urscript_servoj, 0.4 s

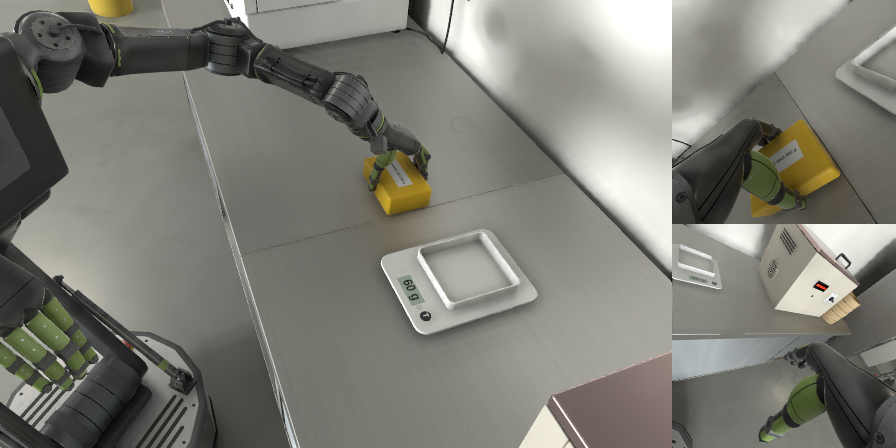R joints 108 49 -79 138 -100 97 -93, 366 -139 240, 0 0 -100, 100 0 0, 96, tips 15 -12 123, 21 106 124, 4 106 125, -13 107 122, -28 104 102. L joints 50 62 -50 86 39 -76 65, 544 489 32, -1 0 -100, -71 -70 0, 88, tips 15 4 125, 21 -102 125, 4 -97 126, -13 -97 122, -28 -105 101. Torso joints 372. Camera 780 -290 737, -30 63 -72, 90 43 0
servoj([1.8901, 0.8515, -1.3712, 2.4013, -1.7512, 1.6946, -1.6253]) # right
rq_move(0) # right
set_thumb([0.015, -0.012, 0.123]) # right
set_index([0.021, 0.106, 0.124]) # right
set_middle([0.004, 0.106, 0.125]) # right
set_ring([-0.013, 0.107, 0.122]) # right
set_little([-0.028, 0.104, 0.102]) # right
servoj([0.8800, 1.0870, -0.8688, 1.5015, 0.6864, -1.3221, 1.1338]) # left
rq_move(21) # left
set_thumb([0.015, 0.004, 0.125]) # left
set_index([0.021, -0.102, 0.125]) # left
set_middle([0.004, -0.097, 0.126]) # left
set_ring([-0.013, -0.097, 0.122]) # left
set_little([-0.028, -0.105, 0.101]) # left
set_torso([0.372])

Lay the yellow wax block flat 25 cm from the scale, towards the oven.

servoj([1.8890, 0.8486, -1.3727, 2.3975, -1.7530, 1.6942, -1.6266]) # right
servoj([0.8724, 1.0820, -0.8710, 1.4918, 0.6802, -1.3117, 1.1355]) # left
rq_move(58) # left
set_thumb([0.014, -0.020, 0.127]) # left
set_index([0.020, -0.091, 0.128]) # left
set_middle([0.005, -0.086, 0.126]) # left
set_ring([-0.011, -0.093, 0.122]) # left
set_little([-0.028, -0.104, 0.102]) # left
